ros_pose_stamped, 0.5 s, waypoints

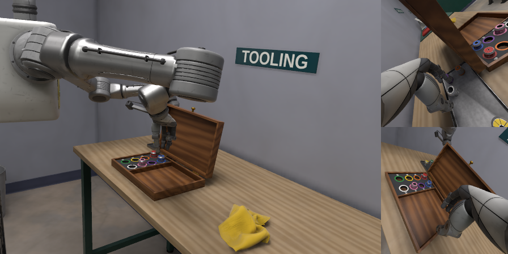R 457 -128 174, 0 0 -100, 78 62 0, 46, tips 13 19 134, 25 82 136, 6 82 135, -10 44 71. L 714 241 84, 3 0 -100, -18 98 -1, 58, tips 13 -14 134, 26 -87 136, 7 -88 136, -11 -44 71. Base. Camera 21 -1076 534, 49 84 -26, 87 -49 7
right_pose: {position: {x: 0.4572, y: -0.1282, z: 0.1735}, orientation: {x: -0.434, y: -0.901, z: -0.001, w: 0.000}}
right_gripper: {position: 0.0461}
right_thumb: {thumb_x: 0.0135, thumb_y: 0.0195, thumb_z: 0.1340}
right_index: {index_x: 0.0254, index_y: 0.0819, index_z: 0.1357}
right_middle: {middle_x: 0.0065, middle_y: 0.0816, middle_z: 0.1355}
right_ring: {ring_x: -0.0103, ring_y: 0.0440, ring_z: 0.0712}
left_pose: {position: {x: 0.7139, y: 0.2414, z: 0.0842}, orientation: {x: -0.091, y: 0.996, z: -0.001, w: 0.013}}
left_gripper: {position: 0.0579}
left_thumb: {thumb_x: 0.0126, thumb_y: -0.0136, thumb_z: 0.1335}
left_index: {index_x: 0.0258, index_y: -0.0873, index_z: 0.1355}
left_middle: {middle_x: 0.0066, middle_y: -0.0881, middle_z: 0.1355}
left_ring: {ring_x: -0.0109, ring_y: -0.0437, ring_z: 0.0713}
base: {forward: 0.0000, left: 0.0000, turn_left: 0.000}

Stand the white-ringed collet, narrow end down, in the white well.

right_pose: {position: {x: 0.4566, y: -0.1283, z: 0.1737}, orientation: {x: -0.434, y: -0.901, z: -0.002, w: 0.001}}
right_gripper: {position: 0.0464}
right_thumb: {thumb_x: 0.0138, thumb_y: 0.0195, thumb_z: 0.1340}
right_index: {index_x: 0.0254, index_y: 0.0821, index_z: 0.1357}
right_middle: {middle_x: 0.0064, middle_y: 0.0814, middle_z: 0.1355}
right_ring: {ring_x: -0.0103, ring_y: 0.0440, ring_z: 0.0713}
left_pose: {position: {x: 0.7166, y: 0.2315, z: 0.0721}, orientation: {x: -0.077, y: 0.997, z: 0.003, w: 0.000}}
left_thumb: {thumb_x: 0.0126, thumb_y: -0.0143, thumb_z: 0.1336}
left_index: {index_x: 0.0257, index_y: -0.0881, index_z: 0.1348}
left_middle: {middle_x: 0.0066, middle_y: -0.0882, middle_z: 0.1355}
left_ring: {ring_x: -0.0108, ring_y: -0.0437, ring_z: 0.0714}
base: {forward: 0.0000, left: -0.0001, turn_left: 0.000}
